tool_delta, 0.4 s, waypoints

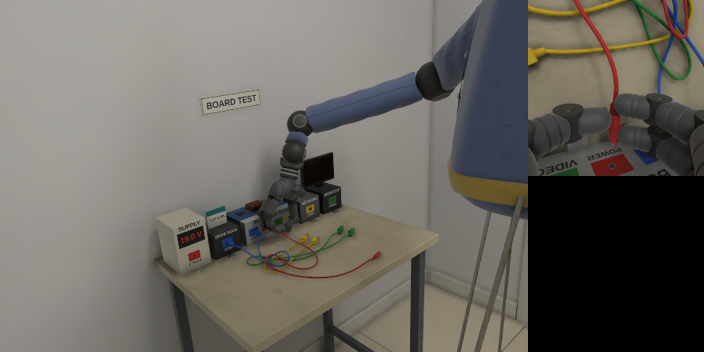R -14 541 1161, -31 91 -29, -75 -42 -51, 4, tips 0 -16 159, 15 8 160, -15 13 160. Base. Camera 585, -3 29 96, 100 10 0

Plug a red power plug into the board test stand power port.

R499499501500499500496t500503498i500497498m500497499 B500500500
